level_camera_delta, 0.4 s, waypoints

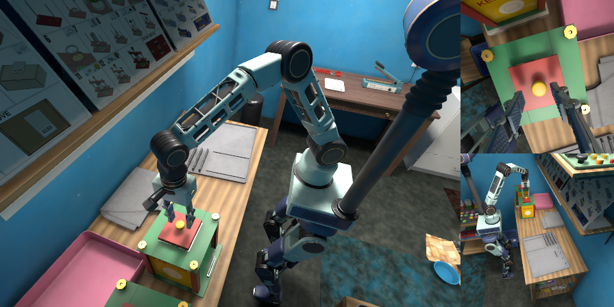R -106 635 381, 1 100 -1, -95 1 32, 49. Base. Camera 928, 5 68 73, 100 -7 0

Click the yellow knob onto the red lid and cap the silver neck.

R554443482499500501558 B500500500
